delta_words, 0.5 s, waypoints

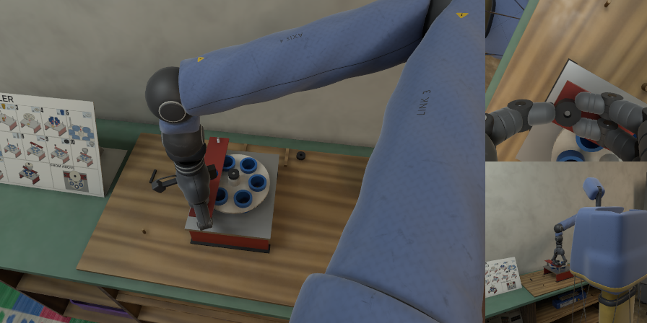R -131 732 419, -1 100 -1, -29 1 96, 19, tips 0 -23 159, 15 19 160, -15 18 159. Camera 907, -3 79 61, 100 4 0

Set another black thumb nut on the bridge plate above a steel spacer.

R right 2 down 1 ccw 32 open 11t500495500i500506500m500506500
